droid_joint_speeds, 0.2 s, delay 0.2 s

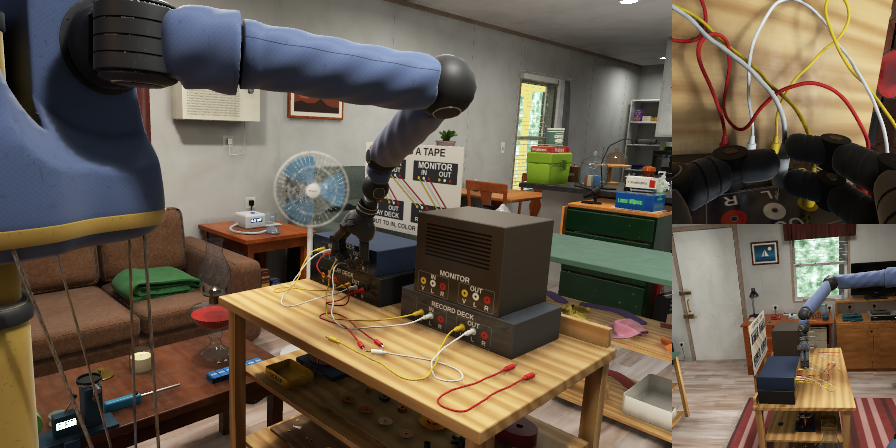R joints 87 37 -110 92 -47 9 64, 827 -102 923, 5 41 -91, 14 90 41, 2, tips 0 -15 159, 15 10 160, -15 10 161. Torso joints 839. Base. Camera -413 -1041 1319, 77 61 -18, 62 -78 3

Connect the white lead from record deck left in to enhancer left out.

[0.00, 0.00, 0.00, -0.01, 0.00, 0.01, 0.00, 1.00, 0.000, 0.000, 0.000, 0.000, 0.000, 0.000, 0.000, 0.000, 0.000, -0.001, 0.000, 0.000, 0.00]
